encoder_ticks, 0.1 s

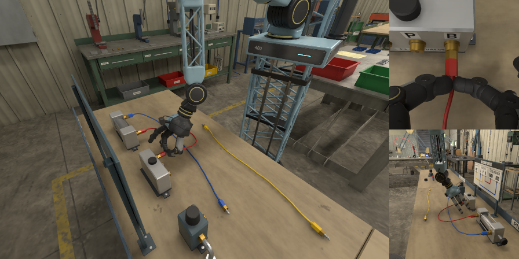R joints 23 61 15 114 22 -29 62, 737 -132 906, 51 -14 -85, -25 -97 1, 0, tips 0 -13 158, 30 94 176, 0 7 161, -30 94 176. Torso joints 738. Base. Camera 1071 327 1439, -60 -53 -60, -66 75 -1
2309,2743,2216,3349,2299,1716,2759,0,0,-13,158,30,94,176,0,7,161,-30,94,176,738,0,0,2048

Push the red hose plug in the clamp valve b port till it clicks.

2305,2744,2213,3337,2305,1720,2758,0,0,12,139,30,96,175,0,-31,126,-30,96,176,738,0,0,2048
